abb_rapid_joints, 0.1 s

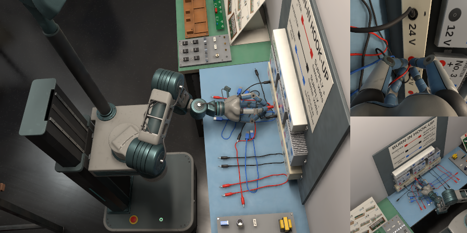R joints 46 -116 61 116 78 -23 127, 603 146 89, 98 6 -17, 16 -70 70, 14, tips 0 -16 158, 18 0 157, 0 17 158, -18 0 158. Torso joints 529. Base. Camera 469 -580 1377, -15 48 -87, 99 3 -16
MoveAbsJ [45.9,-115.7,60.5,116.2,78.0,-22.5,127.3], vmax, fine, tool0;
g_MoveTo 14.1;
Set_thumb [0.0,-16.0,157.8];
Set_index [17.9,0.0,157.4];
Set_middle [0.0,17.1,157.7];
Set_ring [-18.1,0.0,157.7];
Set_torso [528.9];
Set_base [0.0,0.0,0.0];

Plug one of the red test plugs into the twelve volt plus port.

MoveAbsJ [45.9,-115.4,60.5,116.1,78.0,-22.7,127.1], vmax, fine, tool0;
g_MoveTo 3.9;
Set_thumb [0.0,-10.0,157.8];
Set_index [12.9,0.0,157.4];
Set_middle [0.0,11.2,157.7];
Set_ring [-12.1,0.0,157.7];
